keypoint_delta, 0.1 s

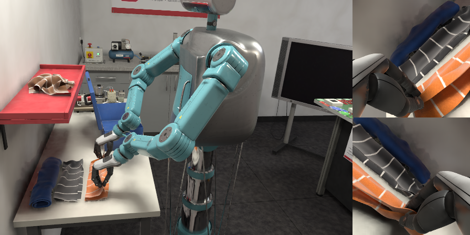R -294 715 1231, -13 99 -2, -97 -13 -18, 0, tips 15 37 125, 19 51 126, 5 51 126. L -255 714 1034, -13 99 -2, 98 13 18, 0, tips 15 -36 125, 19 -50 125, 5 -49 126. Base. Camera 768, 2 37 93, 100 -6 0

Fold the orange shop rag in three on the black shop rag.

R498488499493500500493499500t503523491i501486494m500493496 L497489500493500497493499497t502477491i500512495m500508495
